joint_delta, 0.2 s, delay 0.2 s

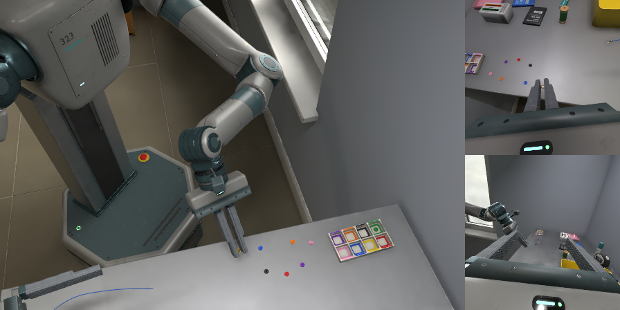R joints 10 46 31 100 -63 77 -47, 562 -452 204, 58 81 -7, 81 -59 -3, 128. L joints 65 3 -73 98 -146 86 54, 647 -175 17, 54 -30 -79, -49 -87 0, 10. Torso joints 641. Camera 863 -507 899, -33 50 -80, 85 53 -2

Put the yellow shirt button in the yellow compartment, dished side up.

R500500500501500500501500 L513499511500511516503498
